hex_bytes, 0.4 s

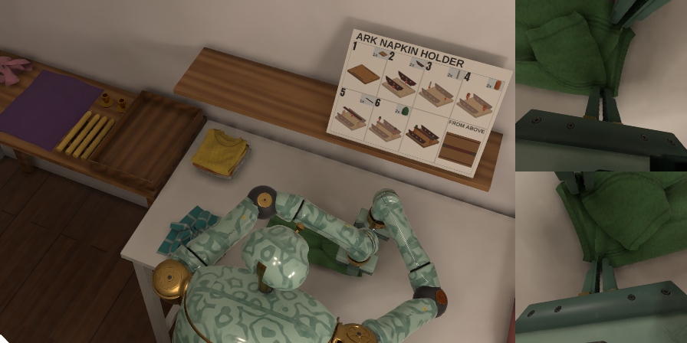R 341 1633 1028, -17 99 4, -91 -17 38, 7. L 293 1632 919, 2 99 16, 93 4 -37, 8. Base. Camera 1648, 0 78 62, 100 -1 0

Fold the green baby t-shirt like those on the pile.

80187F71982F7E07F9EE181D7A2704800800800EE6800800800
